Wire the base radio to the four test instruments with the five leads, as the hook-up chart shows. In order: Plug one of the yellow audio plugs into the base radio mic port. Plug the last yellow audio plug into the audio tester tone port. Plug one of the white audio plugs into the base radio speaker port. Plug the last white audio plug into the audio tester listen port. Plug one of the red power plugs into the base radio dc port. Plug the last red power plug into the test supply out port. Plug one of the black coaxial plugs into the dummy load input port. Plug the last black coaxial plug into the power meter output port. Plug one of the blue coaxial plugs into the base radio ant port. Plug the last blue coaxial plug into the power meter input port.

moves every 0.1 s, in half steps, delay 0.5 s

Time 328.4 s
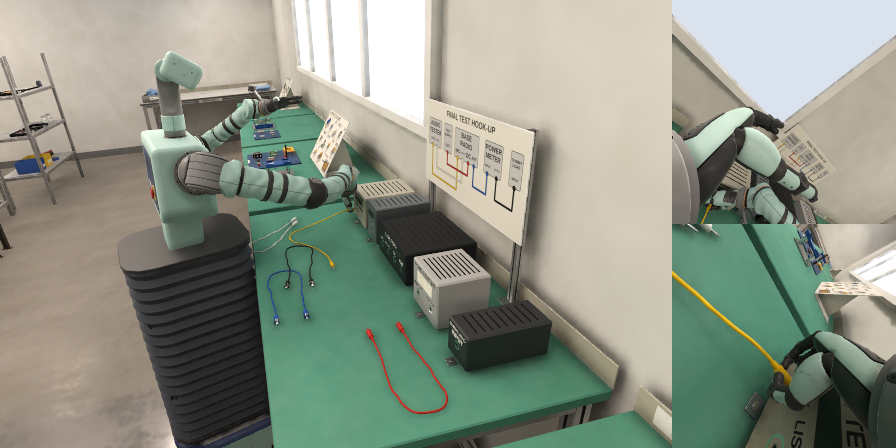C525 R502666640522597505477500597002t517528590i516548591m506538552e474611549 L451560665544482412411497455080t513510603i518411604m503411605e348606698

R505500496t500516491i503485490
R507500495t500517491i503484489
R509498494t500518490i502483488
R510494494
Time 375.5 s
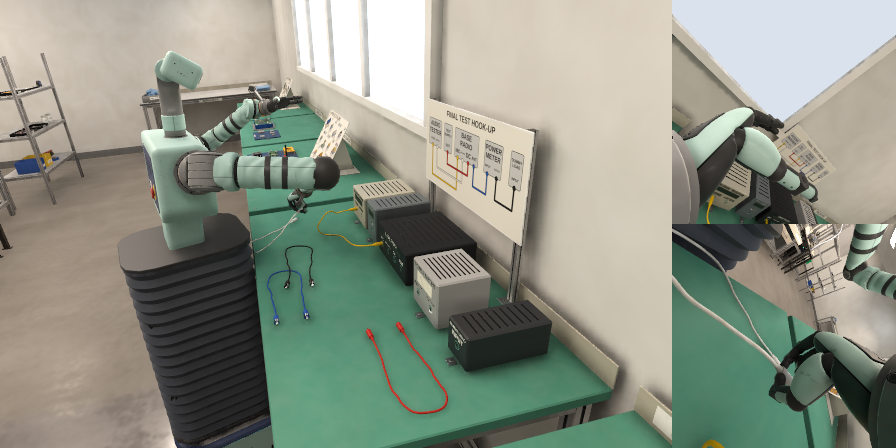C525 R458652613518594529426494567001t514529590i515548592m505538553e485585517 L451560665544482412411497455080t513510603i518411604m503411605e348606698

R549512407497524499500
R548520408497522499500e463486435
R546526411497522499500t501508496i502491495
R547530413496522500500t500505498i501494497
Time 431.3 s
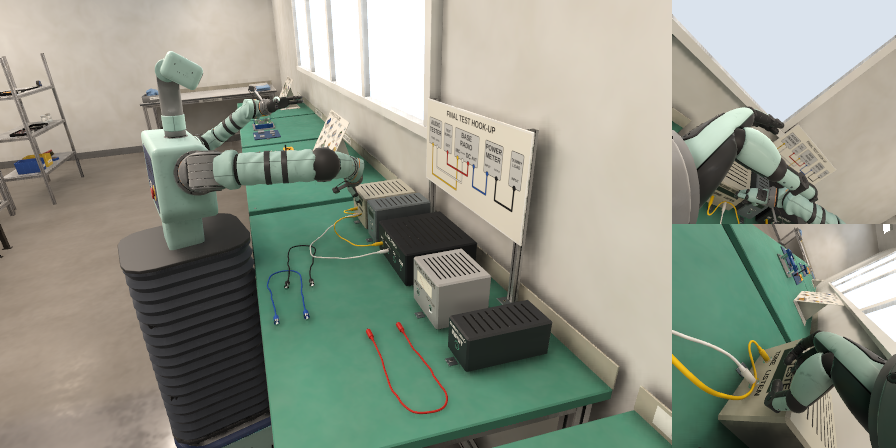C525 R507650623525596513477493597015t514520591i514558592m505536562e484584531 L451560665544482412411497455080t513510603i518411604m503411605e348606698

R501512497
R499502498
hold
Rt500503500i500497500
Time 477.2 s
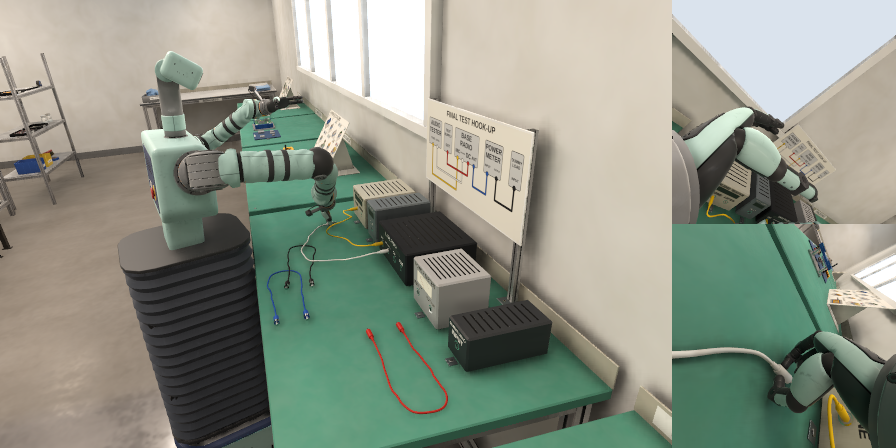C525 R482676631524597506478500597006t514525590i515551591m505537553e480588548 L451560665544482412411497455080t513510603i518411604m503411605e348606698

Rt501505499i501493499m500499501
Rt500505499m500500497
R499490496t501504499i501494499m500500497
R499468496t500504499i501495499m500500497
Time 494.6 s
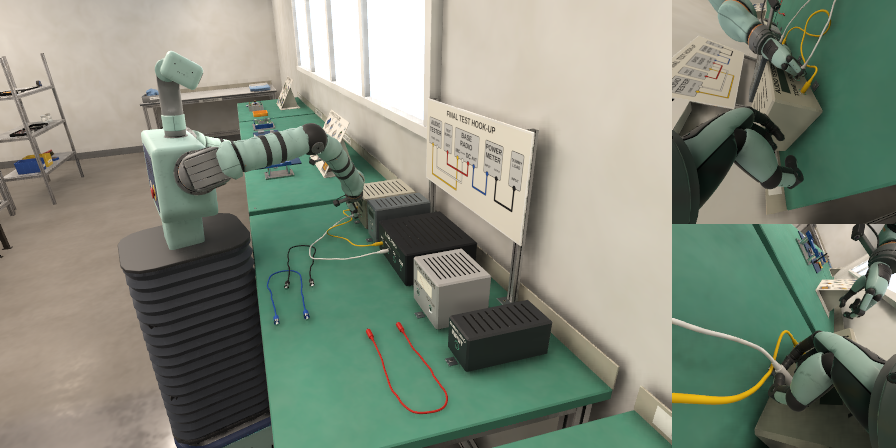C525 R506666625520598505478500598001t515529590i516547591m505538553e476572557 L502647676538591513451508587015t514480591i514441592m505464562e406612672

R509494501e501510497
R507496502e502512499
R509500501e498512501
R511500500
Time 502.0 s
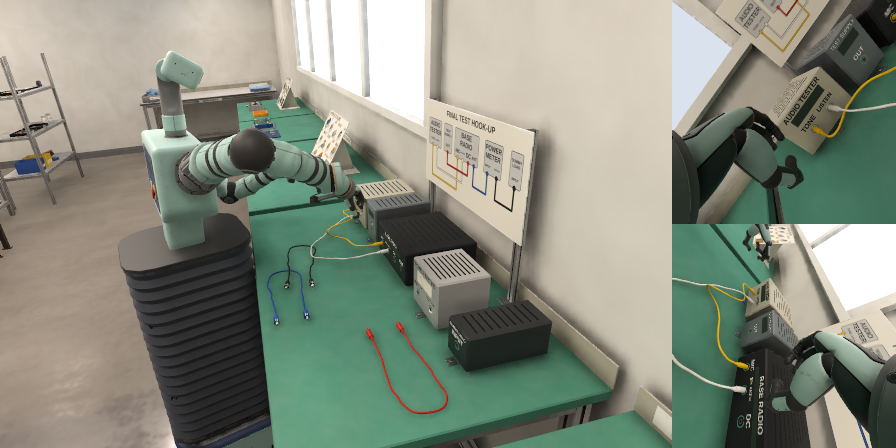C525 R509626540533594508534481592015t514520590i514559591m505536562e448558461 L482645645537593507407537495015t514480591i514441592m505464562e380647656

L493508462485472500500e514500475
L496504469487478501500e517498483
L497502482492488501500e513498490
R496496501 L498500494e507498497
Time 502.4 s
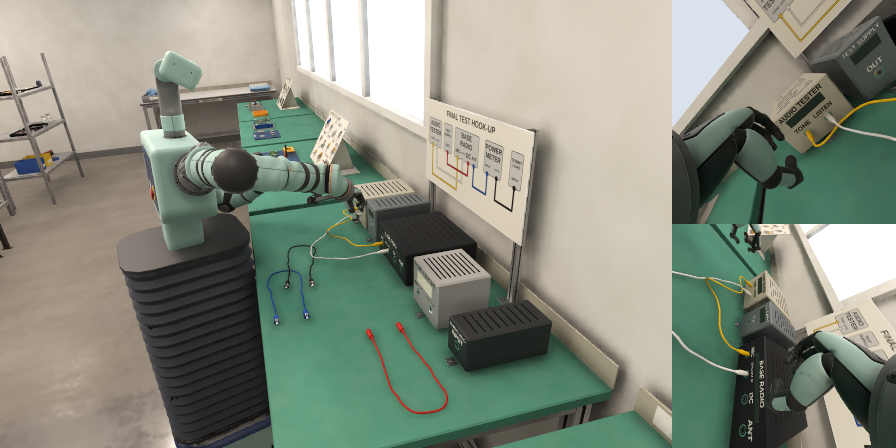C525 R509625535532594506537482591015t514520590i514559591m505536562e444562458 L480647636539592504413538468015t514480591i514441592m505464562e380651648

hold
hold
hold
hold
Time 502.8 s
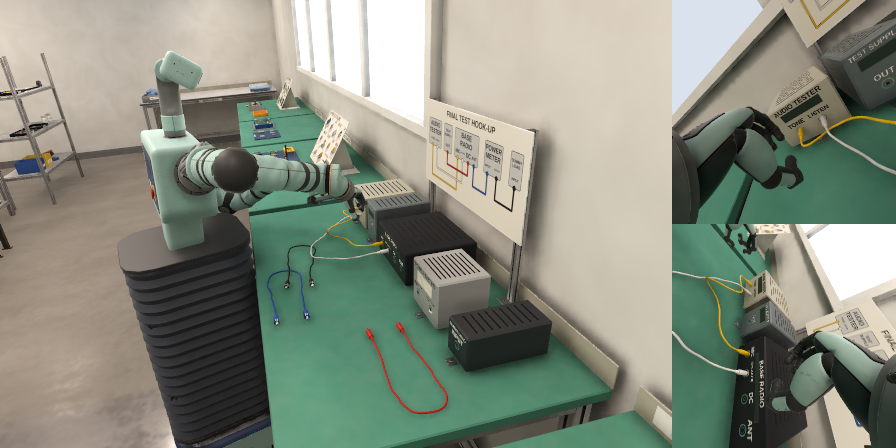C525 R509625534533594506537482591015t514520590i514559591m505536562e444562458 L479649629539592502420534450015t514480591i514441592m505464562e382651644

hold
R496496501 L497498503
R495496504
hold
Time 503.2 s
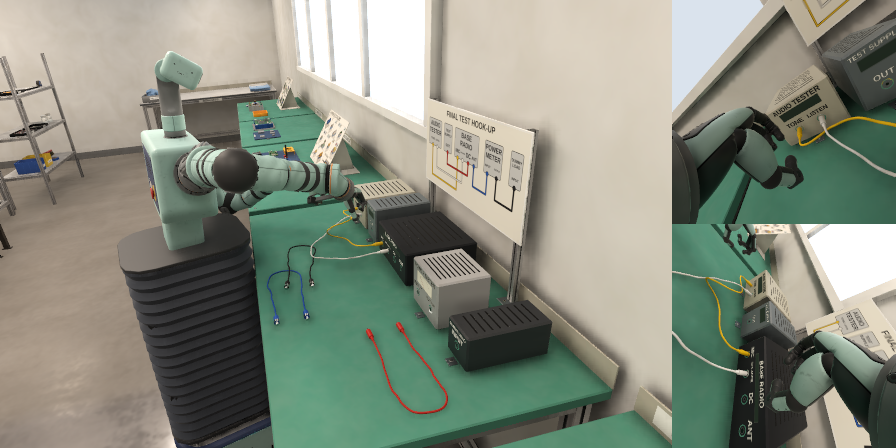C525 R509625535533594506537482591015t514520590i514559591m505536562e444562458 L479649629539592501420534450015t514480591i514441592m505464562e383651644

hold
hold
B500499500
B497492498
B493480494
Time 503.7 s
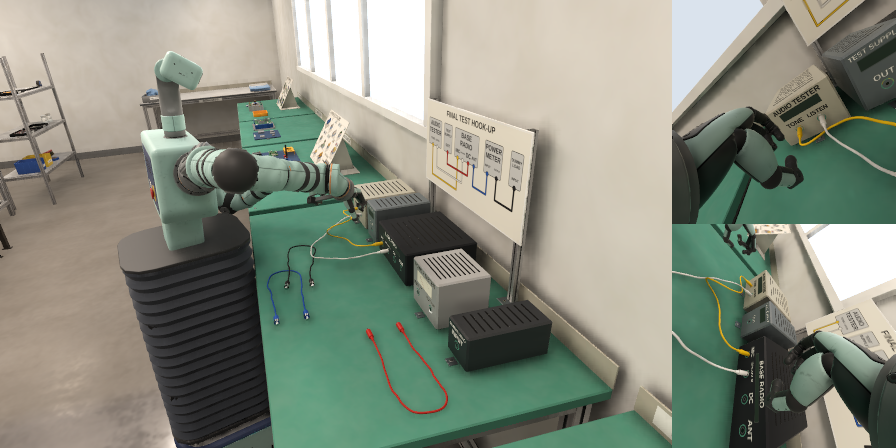C525 R509625535533594506537482591015t514520590i514559591m505536562e444562458 L479649629539592501420534450015t514480591i514441592m505464562e382651644

B490469491
B487459488
B483450485
B481445483
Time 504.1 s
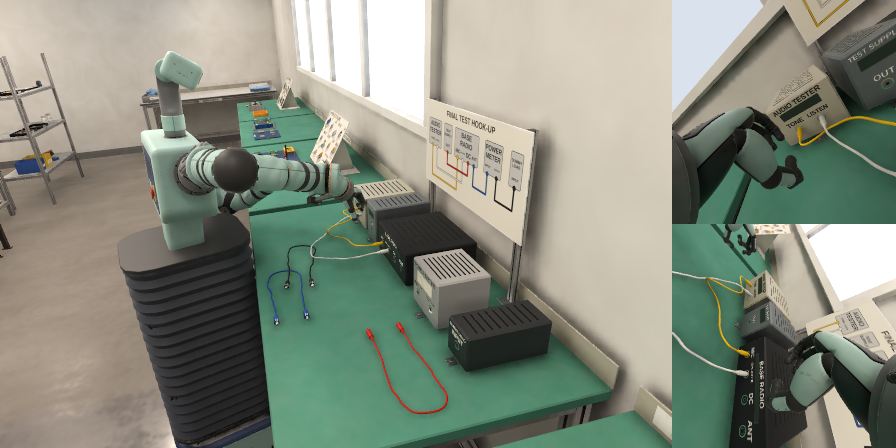C525 R509625534533594505538482591015t514520590i514559591m505536562e444562456 L479649628539592501420534451015t514480591i514441592m505464562e383651643

B480442482
B479441482
B480442483
B482447485
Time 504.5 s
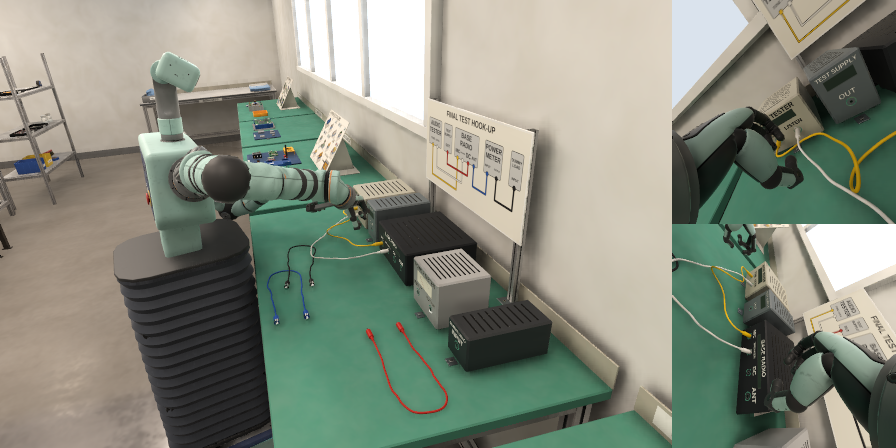C525 R510625511533594504541482589015t514520590i514559591m505536562e442562435 L484649606539592500418534454015t514480591i514441592m505464562e388651624

B485454487
B488463489
B491474492
B495486496
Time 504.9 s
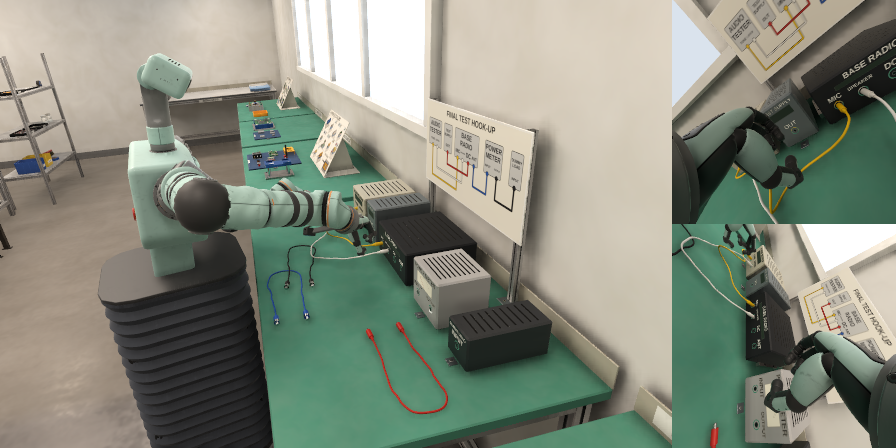C525 R511625476533594503546482587015t514520590i514559591m505536562e439562405 L490649572539592498416534458015t514480591i514441592m505464562e395651596

B499493498
B500489496
B501478493
B502465491
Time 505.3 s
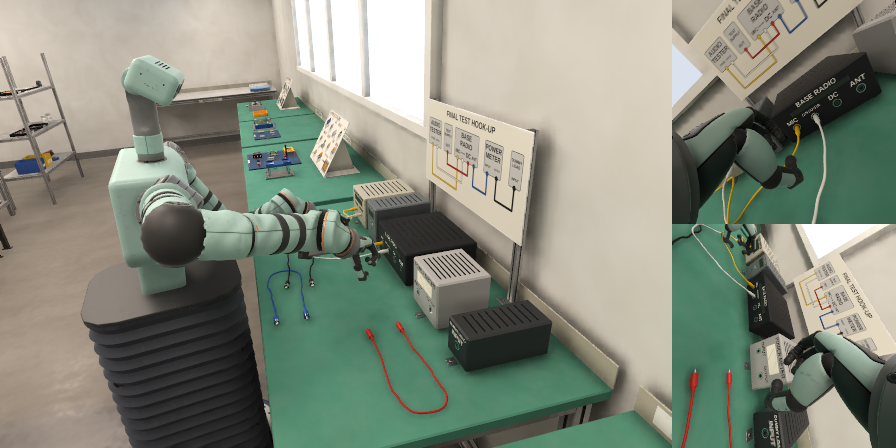C525 R511625453533594502549481585015t514520590i514559591m505536562e437561386 L493649550538592497414534461015t514480591i514441592m505464562e398651579

B502454488
B501447485
B501442483
B502439483
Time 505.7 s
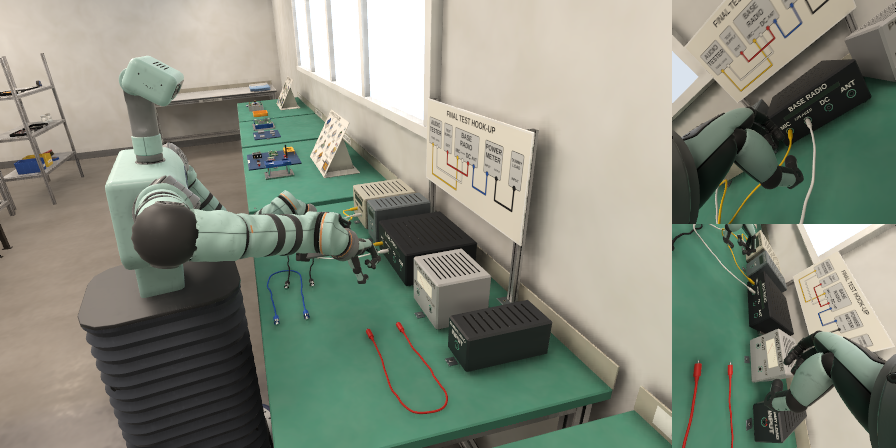C525 R511624449533594500550482585015t514520590i514559591m505536562e437562379 L495649546539592495414534462015t514480591i514441592m505464562e402651572

B502439483
B502441483
B502446485
B501455487
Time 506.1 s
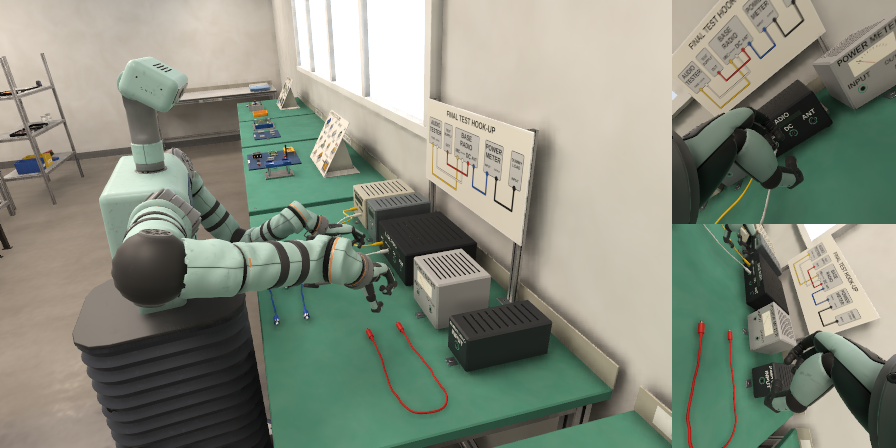C525 R518625419533594500553482582015t514520590i514559591m505536562e439562355 L505649517538592494412534466015t514480591i514441592m505464562e413651550

B501464490
B501475493
B501488496
hold
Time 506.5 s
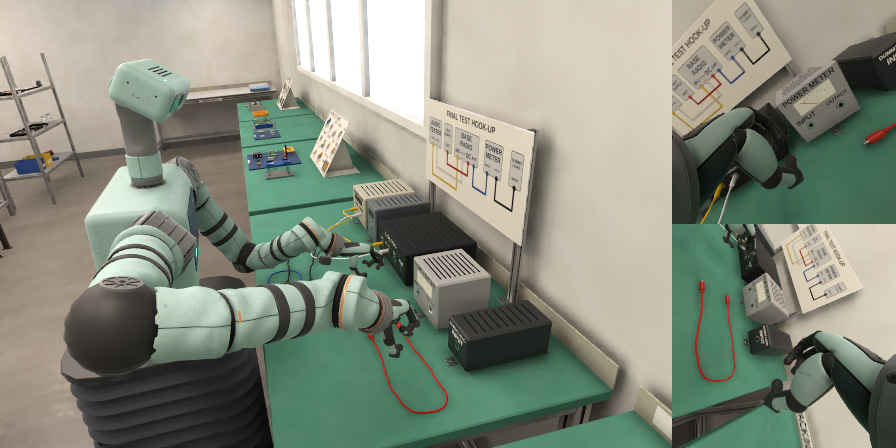C525 R523625388533594498557482580015t514520590i514559591m505536562e442562329 L516649487538592493411534470015t514480591i514441592m505464562e425651524

hold
hold
hold
hold
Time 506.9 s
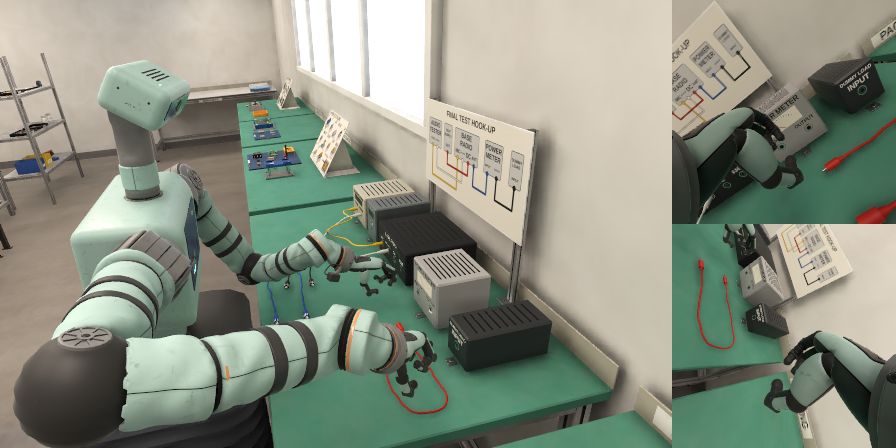C525 R524625374533594498559481578015t514520590i514559591m505536562e442562317 L519649472538592492410534472015t514480591i514441592m505464562e429651513

hold
hold
hold
hold
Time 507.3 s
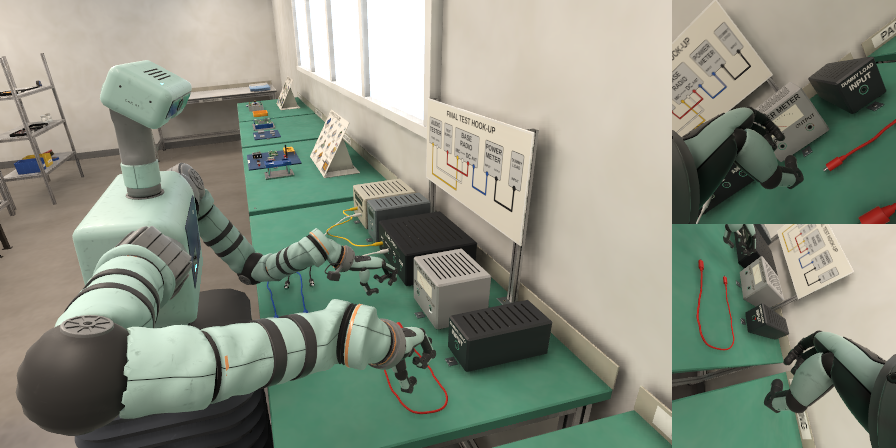C525 R524625375533594497559482579015t514520590i514559591m505536562e442562317 L519649474538592491410534472015t514480591i514441592m505464562e430651513

hold
Le517486526
L497496499e536466563
Le549448580
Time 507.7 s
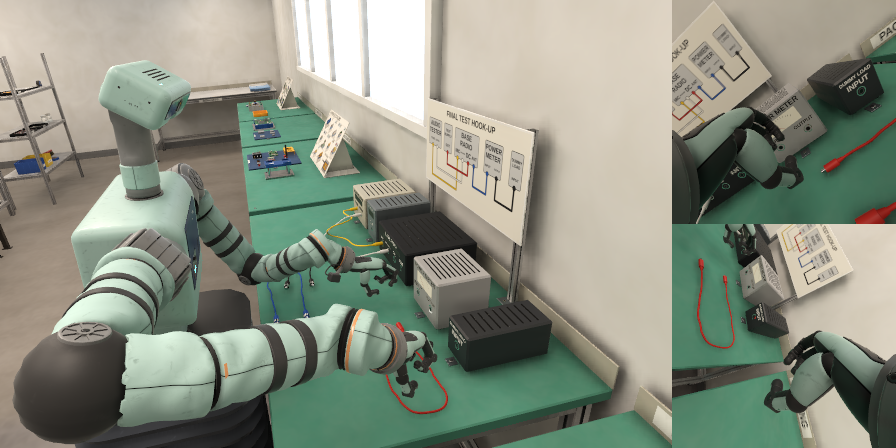C525 R524625375533594497559482578015t514520590i514559591m505536562e442562317 L519649473538592492410534472015t514480591i514441592m505464562e430651513

Le552436578
Le553426569
Le551424557
Le533450534
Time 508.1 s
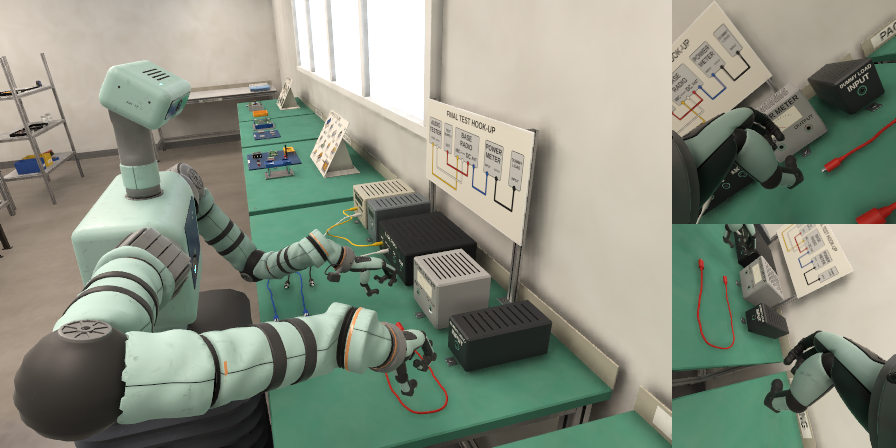C525 R524625375533594497559482578015t514520590i514559591m505536562e442562317 L519649473538592492410535472015t514480591i514441592m505464562e433647519

hold
L498496501
hold
hold
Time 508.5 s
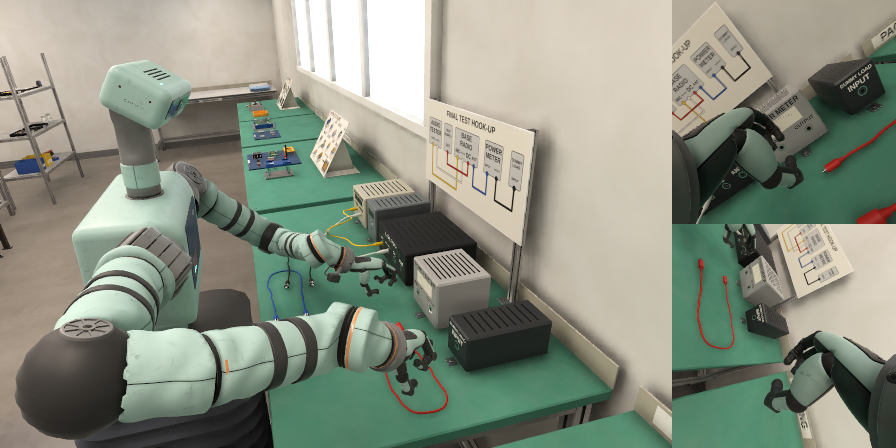C525 R524625375533594497559482578015t514520590i514559591m505536562e442562317 L519649473538592492411535472015t514480591i514441592m505464562e444632534

L502504499505500507500
L507512495510500515500
L512518491516498524500
L513522490519498527500
L519534484515498522500
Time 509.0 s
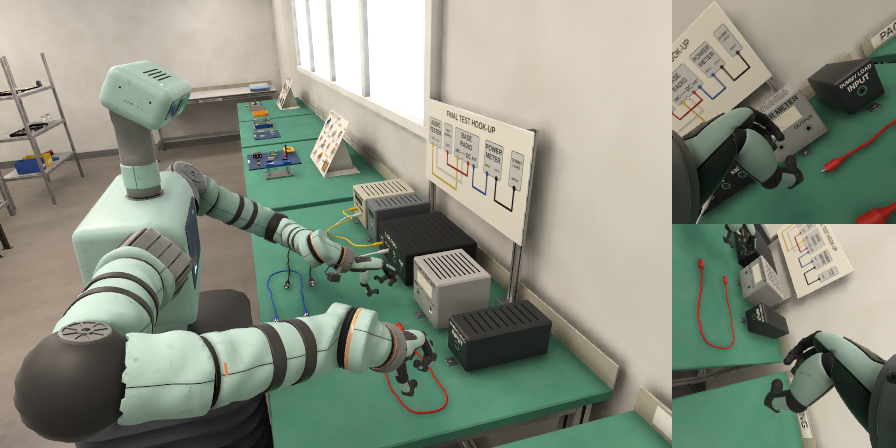C525 R524625375533594497559482578015t514520590i514559591m505536562e442562317 L519649473538592492410534472015t514480591i514441592m505464562e446630536

L526548479510498515500e528488457
L527550481510498515500
L522544485514498518500
L513536490518498523500
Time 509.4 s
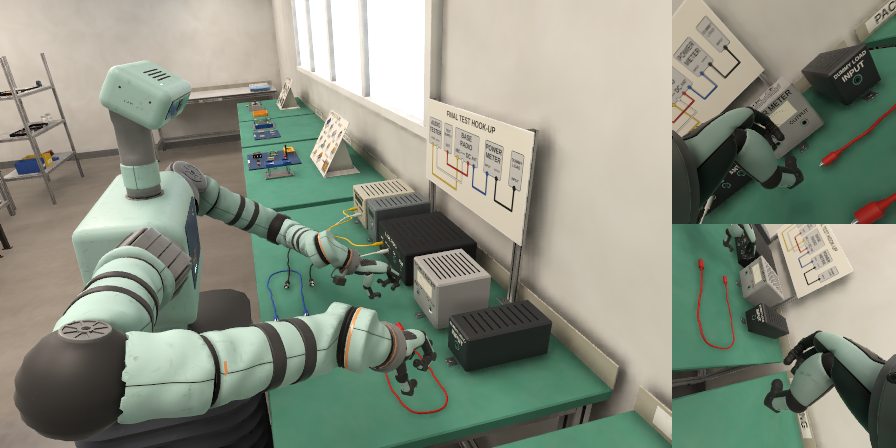C525 R524625375533594497559482578015t514520590i514559591m505536562e442562317 L521653472525597501406524474015t514480591i514441592m505464562e451629528

L507530495518500525500
L503530497514500518500
L499530498508500510500
L498526501
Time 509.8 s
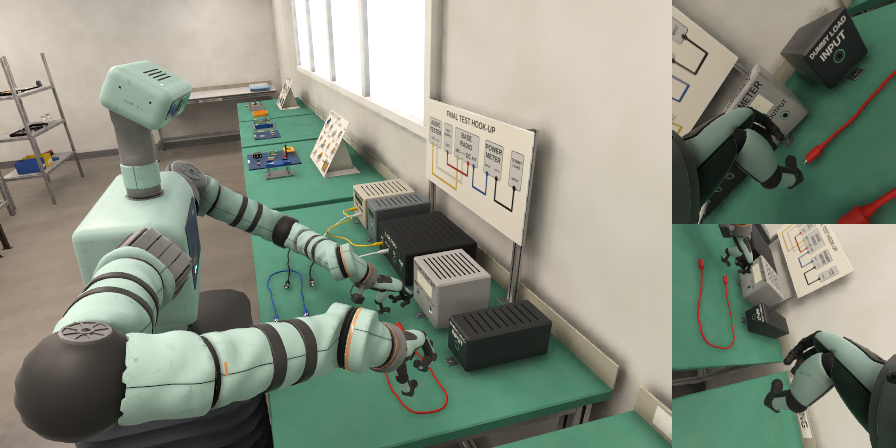C525 R524625375533594497559482578015t514520590i514559591m505536562e442562317 L527664468511599511404513475015t514480591i514441592m505464562e456627518

L499522503500500500500
L496512501
hold
hold
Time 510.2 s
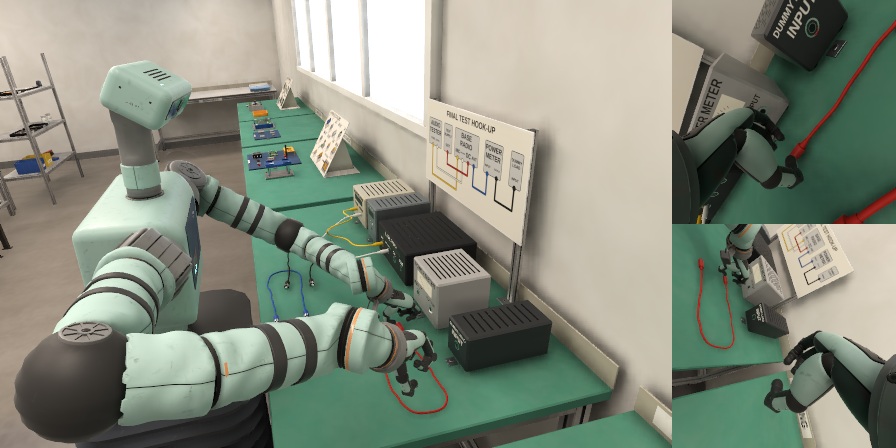C525 R524625375533594497559482578015t514520590i514559591m505536562e442562317 L528672467495597523403501475015t514480591i514441592m505464562e459625509

Lt500497500i500503500
Lt501495500i501505500
hold
Li501504501
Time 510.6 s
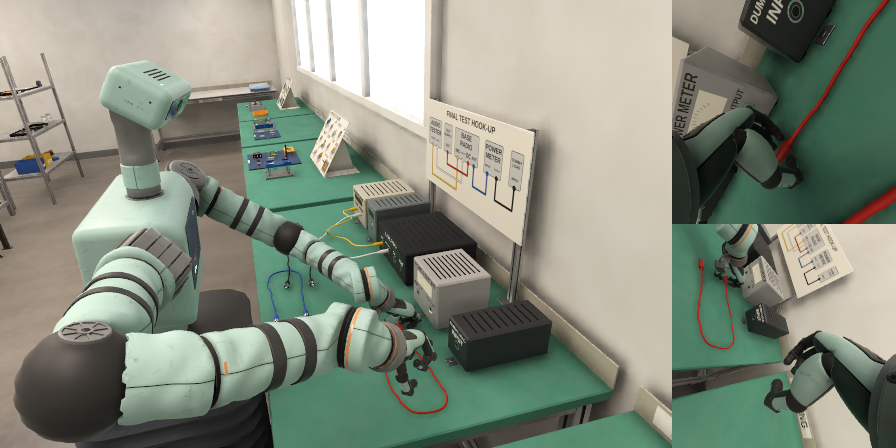C525 R524625375533594497559482578015t514520590i514559591m505536562e442562317 L528676467494597523403501475015t514480591i514441591m505464562e459626508

Li500504501
L498500501t500499500i500504501
Lt500498500i500504501
Lt500497500i500504501
Li500504501
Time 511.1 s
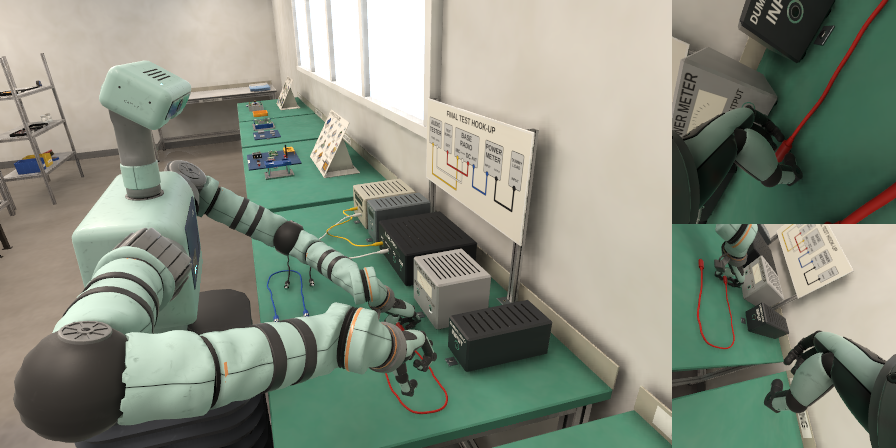C525 R524625375533594497559482578015t514520590i514559591m505536562e442562317 L528676467494597523403501475009t514476590i515445591m505464562e459626508

Lt500501500
Lt500498499i500503499m500500499
Lt501494496i501506496m500500497
Lt501490495i502508495
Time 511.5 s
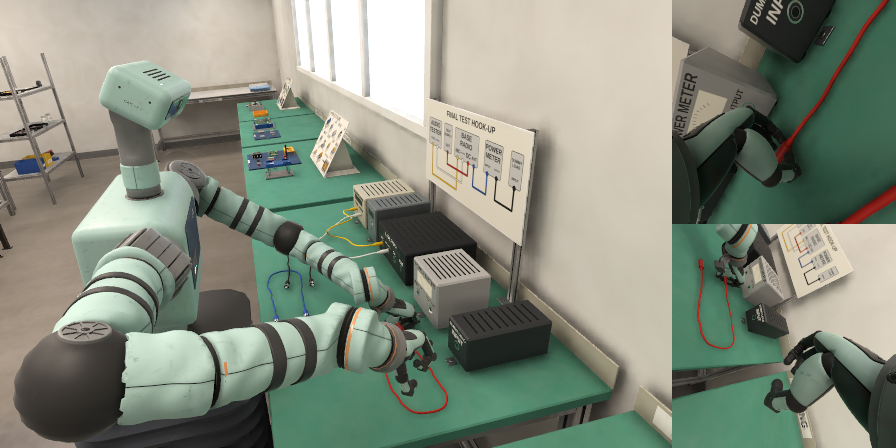C525 R524625375533594497559482578015t514520590i514559591m505536562e442562317 L528676467494597523403501475005t515474590i515449591m505464562e459626508

Lm500500497
Lt501490496i501509496m500500497
hold
Lm500500497
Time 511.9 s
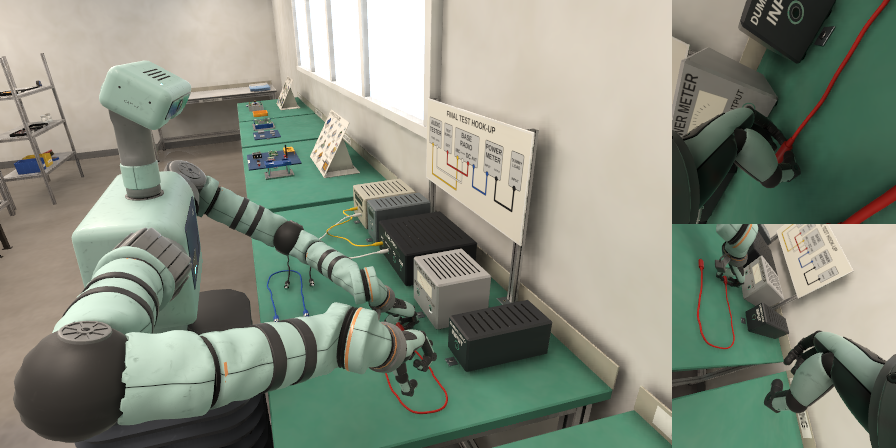C525 R524625375533594497559482578015t514520590i514559591m505536562e442562317 L528676467494597523403501475003t514474590i515451591m505464562e459626508

L496496501
L497482503
L497464503497502497500t501492497i501507497m500500498
L497458503491506488500t501496498i501504498m500500498e499492535
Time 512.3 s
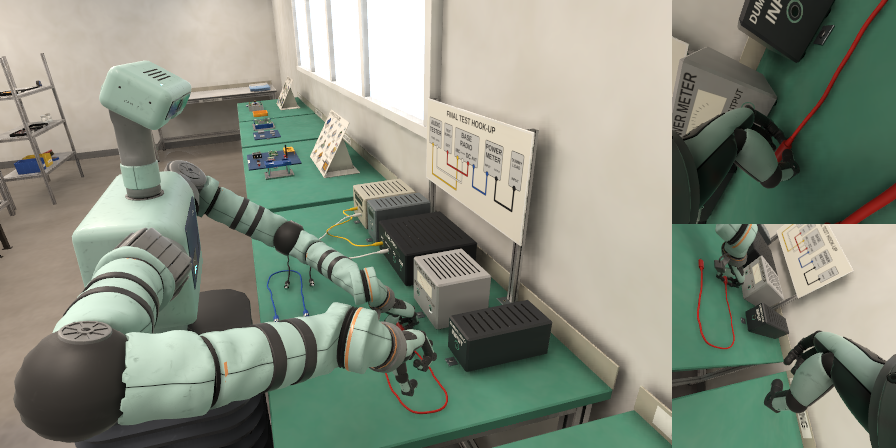C525 R524625375533594497559482578015t514520590i514559591m505536562e442562317 L528676467494597523403500475001t515472589i515452590m505464558e459626508

L494460507486510480500t501496499
L492464512484516476500t501495498i501505498m500499498
L491468516484518476500t501493497i501506497
L490470519484520476500t501492496i501507496
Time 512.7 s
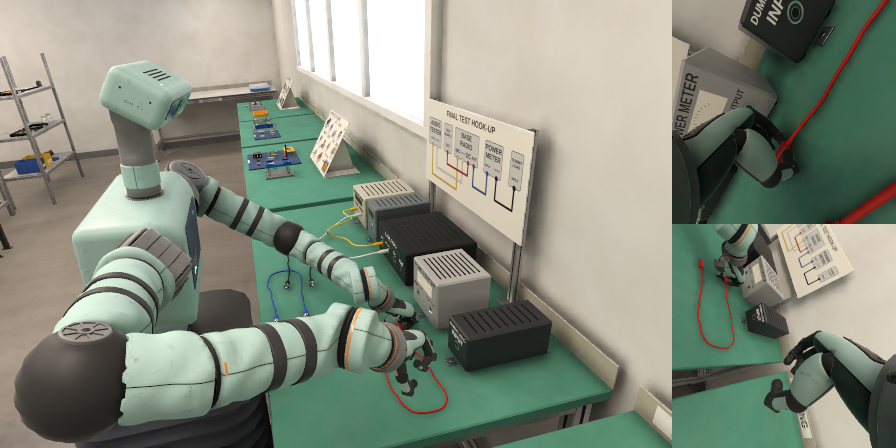C525 R524625375533594497559482578015t514520590i514559591m505536562e442562317 L528674467495597523403501475001t514472590i515452591m505464556e459626510

L487474520485520474500t501491496i501508496
L484476526486522475500t501490495i502509495
L482476531489524477500
L479476539497528482500i502510495
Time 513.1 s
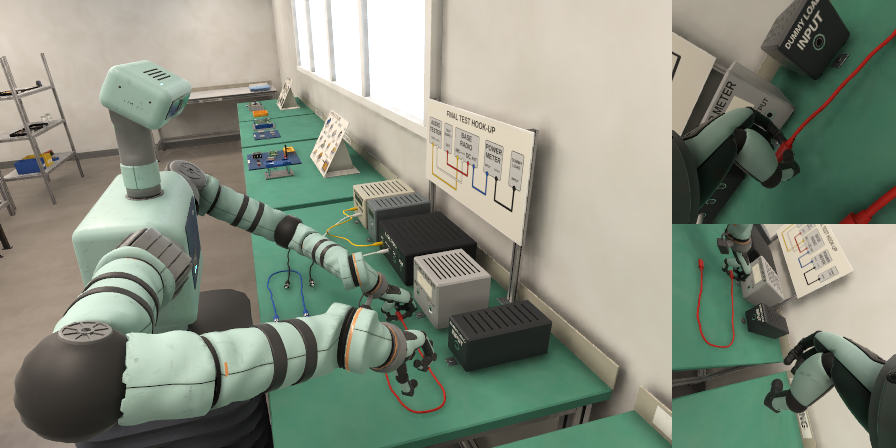C525 R524625375533594497559482578015t514520590i514559591m505536562e442562317 L528666468511599513402513484002t515472590i516452591m505463553e456626523

L476474544504530490500e477456572
L477474546511532496500e482442568
L477474546514532499500e481438561
L476476548515532500500e480436557
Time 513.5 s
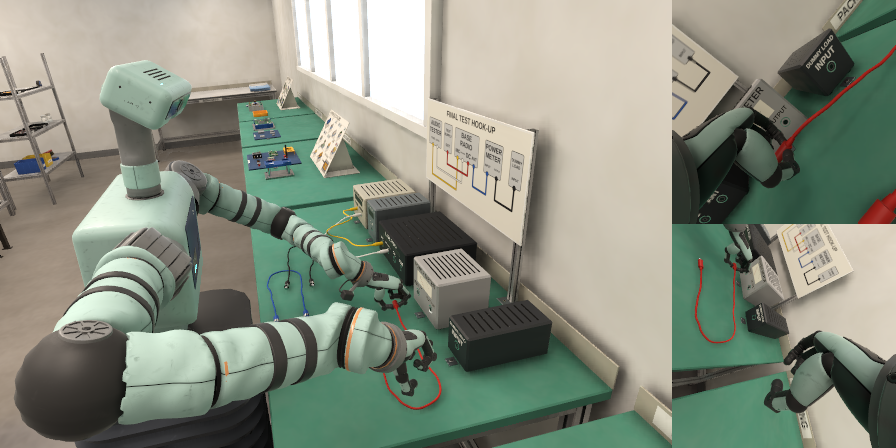C525 R524625375533594497559482578015t514520590i514559591m505536562e442562317 L526660473530595499405530497002t515472590i516452591m505463553e449625538

L476480548515532500500e479434551
L479486549515532500500
L479490551516532502500
L479494551516532502500
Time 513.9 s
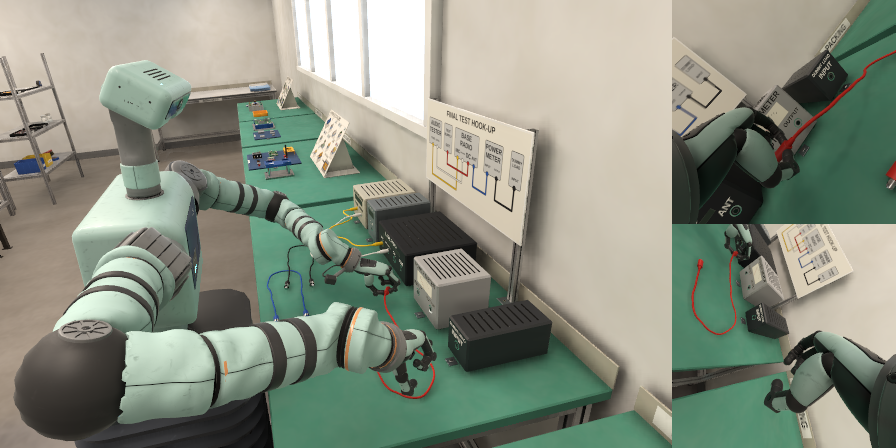C525 R524625375533594497559482578015t514520590i514559591m505536562e442562317 L521655482537593496409537521002t515472590i516452591m505463553e443614553

L480498553516532502500
L482504552516532502500
L484508552516532502500
L484512547517532506500
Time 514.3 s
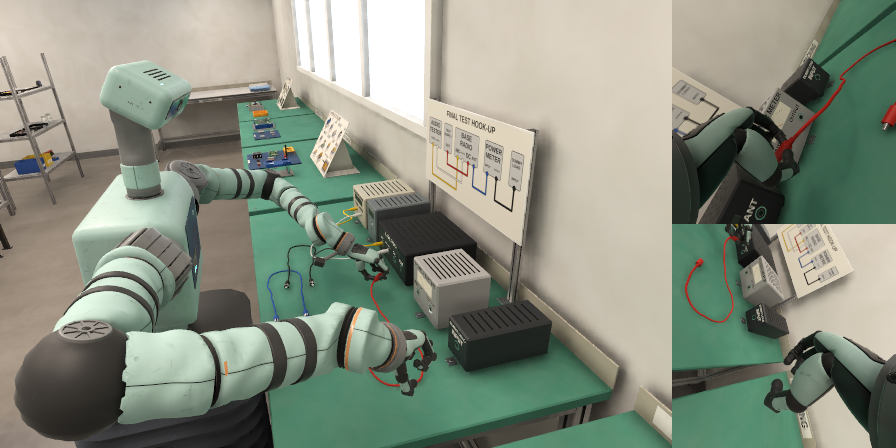C525 R524625375533594497559482578015t514520590i514559591m505536562e442562317 L516652492536593498418533546002t515472590i516452591m505463553e438600564

L487516544518530508500
L488518541519530510500
L488516541518530512500
L489514549515530511500
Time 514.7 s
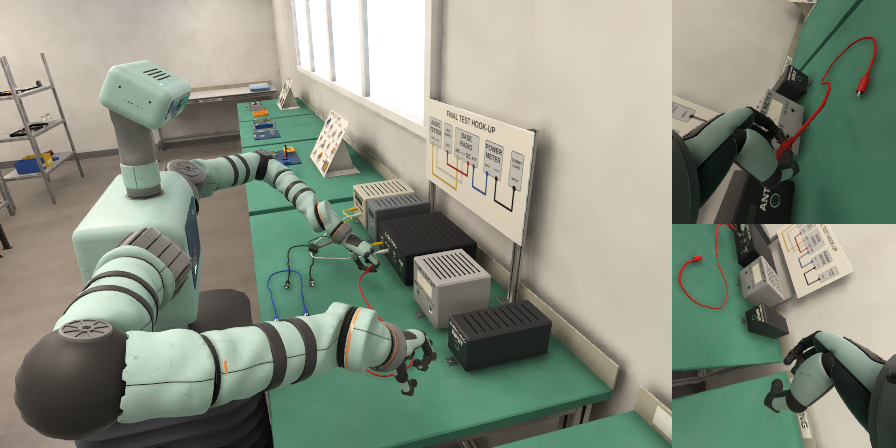C525 R524625375533594497559482578015t514520590i514559591m505536562e442562317 L512653503535594501432525569002t515472590i516452591m505463553e434587568

L490514551514530509500e553434434
L489516549511532511500e541474452
L488518550508530510500e525500475
L485518545505520507500e509514496
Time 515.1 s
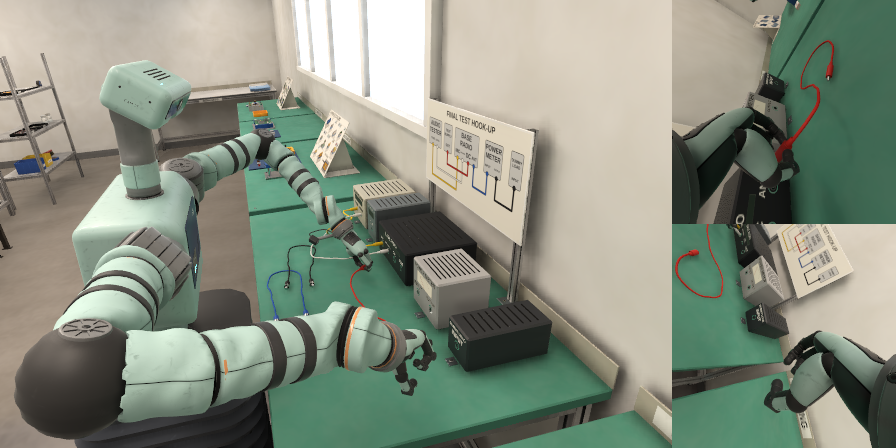C525 R524625375533594497559482578015t514520590i514559591m505536562e442562317 L509657512531595505449512585002t515472590i516452591m505463553e443567561

L488514535501510504500t502492497i501508496e497518510
L492510524t502495499i500505498m500499500e496516510
L495506515t502496499i500504498e494514511
Le498508505
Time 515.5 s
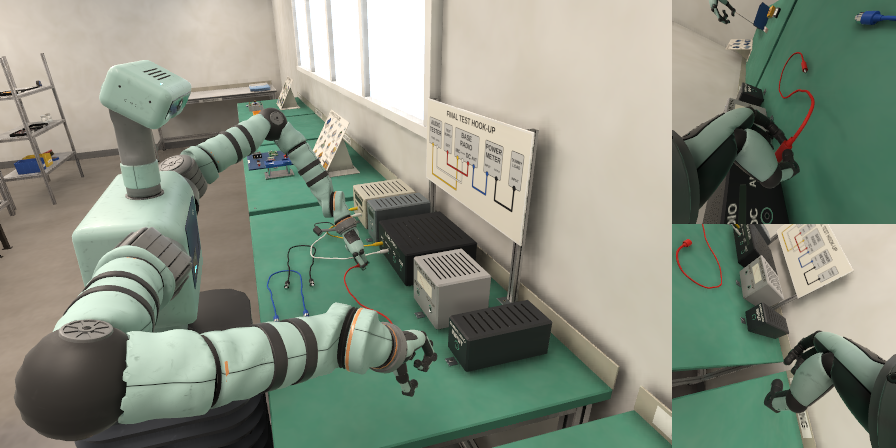C525 R524625375533594497559482578015t514520590i514559591m505536562e442562317 L507661523526596506470502595002t515472590i516452591m505463553e451559552

L499498503
L498498501t500495498e498506505
Le494508507
hold
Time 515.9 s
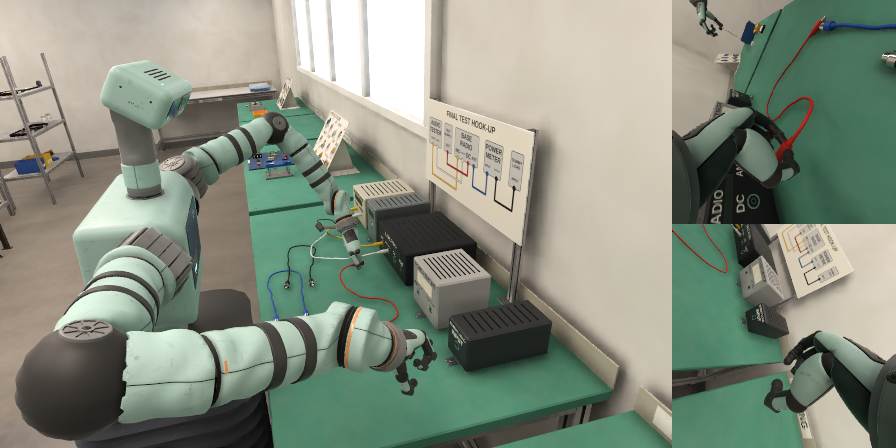C525 R524625375533594497559482578015t514520590i514559591m505536562e442562317 L505664530524597505477501597003t515473590i516452591m505462553e449563555

hold
L498496501
hold
L503498501
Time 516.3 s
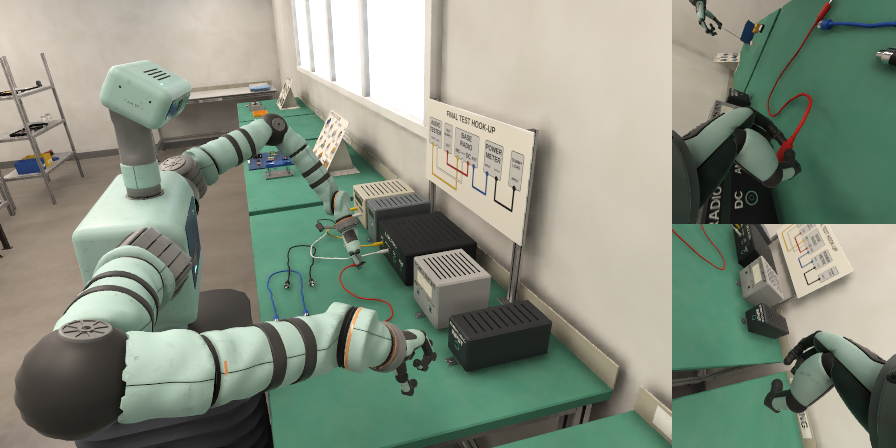C525 R524625375533594497559482578015t514520590i514559591m505536562e442562317 L505665530524597505477500597003t516473591i515452591m505462553e448564556

L521498505500504500500e513514490
L545500510501508502500e522528485
L563502514501510502500i501505498e532546479
L572502514500510500500t500493497i501506497e536556473
L563500512500508500500t500492497i502507496e527554476
